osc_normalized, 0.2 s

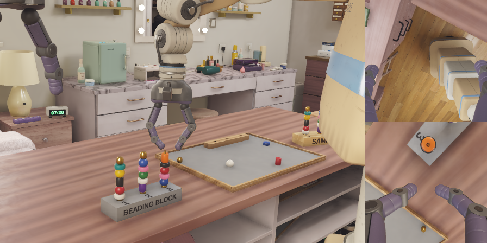R 452 -200 111, -2 7 -100, 98 22 -1, 23, tips 0 -20 146, 0 20 146. L 454 281 307, 0 0 -100, 0 -100 0, 126, tips 0 75 146, 0 -74 147. Base. Camera 95 687 410, 34 -91 -25, -93 -36 4

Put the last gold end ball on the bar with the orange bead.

[0.055, -0.257, -0.042, -0.029, 0.005, -0.311, 0.63, 0.000, 0.000, 0.000, 0.000, 0.000, 0.000, 0.000, 0.000, 0.000, 0.000, 0.000, 0.000, -1.00, 0.000, 0.000, 0.000, 0.000, 0.000, 0.000, 0.000, 0.000, 0.000]
